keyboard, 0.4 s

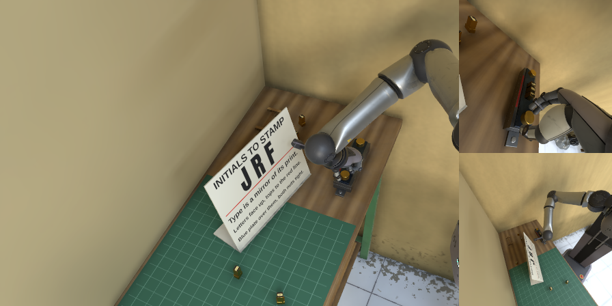R 168 970 767, 0 100 0, 82 0 58, 29, tips 12 18 105, 20 60 105, 6 60 105, -8 34 55. Base. Camera 1023, -10 74 66, 99 13 0

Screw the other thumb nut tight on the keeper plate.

> d1 s1 q48
